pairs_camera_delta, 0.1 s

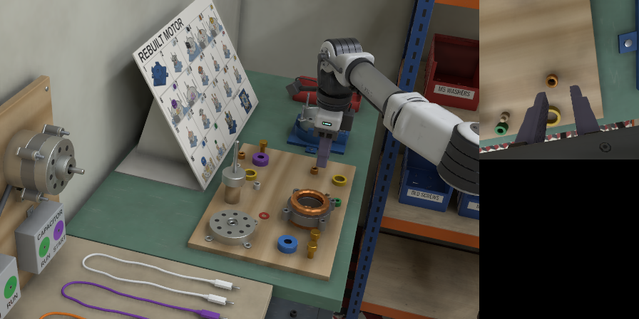R 172 -5 1342, -8 85 53, 26 -49 83, 28. Camera 737, 8 -85 -53

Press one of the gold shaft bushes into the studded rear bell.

position x=-9 y=-7 z=-6 rotation rx=-0.1 ry=+0.0 rz=+0.0
